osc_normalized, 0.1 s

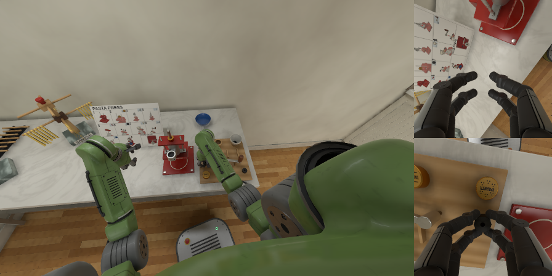R 462 -144 68, 0 0 -100, 9 100 0, 9, tips 19 -12 147, 18 13 146, -18 7 146, -18 -9 145. L 522 213 261, 45 2 -89, -89 -10 -45, 21, tips 18 19 147, 18 -18 146, -18 -18 146, -18 18 146. Base. Camera 102 -25 839, 56 -20 -81, -34 -94 0

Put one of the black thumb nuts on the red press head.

[0.000, 0.000, 0.000, 0.000, 0.000, 0.000, 1.00, 0.000, 0.000, 0.000, 0.000, 0.000, 0.000, 0.000, 0.000, 0.000, 0.000, 0.000, 0.000, 0.000, 0.000, 0.000, 0.000, 0.000, 0.000, 0.67, 0.000, 0.000, 0.000, 0.000, 0.000, 0.000, 0.000, 0.000, 0.000, 0.000, 0.000, 0.000, 0.000, 0.000, 0.000]
